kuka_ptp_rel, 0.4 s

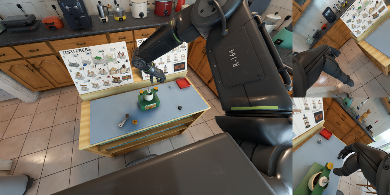R joints 119 13 -147 92 107 -79 155, 516 -209 1027, 0 0 -100, -11 -99 0, 39, tips 13 13 105, 20 65 105, 5 65 105, -8 33 56, -18 32 50. L joints 67 124 -59 121 106 -57 1, 325 489 1186, 0 0 -100, -100 0 0, 81, tips 13 10 103, 18 -89 104, 3 -89 105, -11 -90 102, -24 -88 86. Torso joints 803. Base. Head -17 54. Camera 122 -20 1463, 56 -17 -81, -29 -96 0

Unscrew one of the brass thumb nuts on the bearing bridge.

R: PTP_REL {A1 -4.10, A2 -0.74, A3 -0.77, A4 -1.39, A5 -1.97, A6 2.23, A7 1.84}
R: GRIP(33.6)
R: SET_thumb({thumb_x 0.1, thumb_y 1.9, thumb_z 0.0})
R: SET_index({index_x 0.0, index_y -2.4, index_z -0.1})
R: SET_middle({middle_x 0.2, middle_y -2.1, middle_z 0.0})
R: SET_ring({ring_x 0.0, ring_y 1.0, ring_z -0.1})
R: SET_little({little_x 0.9, little_y 0.0, little_z -0.1})
L: PTP_REL {A1 -0.04, A2 -0.05, A3 0.04, A4 -0.01, A5 -0.04, A6 -0.02, A7 0.06}
